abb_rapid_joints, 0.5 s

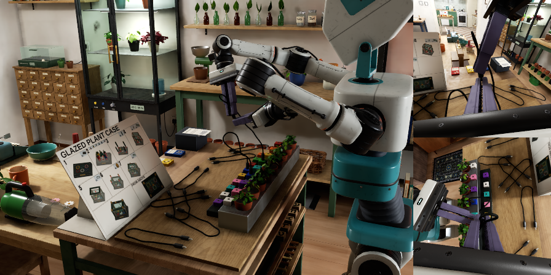R joints 107 9 -91 42 130 -104 -35, 521 -25 279, -29 37 -88, 91 -16 -37, 12. L joints 121 19 -115 131 -148 70 128, 498 -26 245, 85 -33 -40, -26 -94 23, 3. Torso joints 398. Base. Camera -57 1386 721, 41 -85 -33, -90 -43 -3
T_ROB_R: MoveAbsJ [107.2,8.8,-91.3,42.2,129.6,-103.8,-34.8], vmax, fine, tool0;
T_ROB_R: g_MoveTo 11.5;
T_ROB_L: MoveAbsJ [121.1,18.8,-115.4,130.5,-147.7,70.3,128.2], vmax, fine, tool0;
T_ROB_L: g_MoveTo 3.5;
Set_torso [398.3];
Set_base [0.0,0.0,0.0];

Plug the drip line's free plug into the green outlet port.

T_ROB_R: g_MoveTo 0.0;
T_ROB_L: g_MoveTo 24.5;
